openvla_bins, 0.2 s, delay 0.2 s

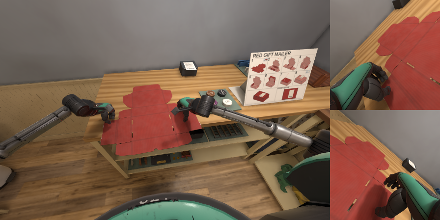R 91 18 640, -6 57 82, -24 -80 55, 68, tips 15 5 125, 21 88 126, 4 88 125, -12 89 122, -27 91 109. L -281 52 622, 0 72 70, -7 70 -72, 19, tips 15 -34 124, 21 -68 125, 4 -68 125, -13 -65 122, -28 -67 109. Base. Head -9 47. Camera 546, 0 -66 -75

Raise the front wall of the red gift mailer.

109 134 115 150 119 128 180 128 128 128 128 128 128 128 128 128 128 128 128 128 128 128 131 122 132 131 148 149 39 128 129 129 128 128 129 128 128 129 128 128 128 128 128 128 128 128 128 128 128
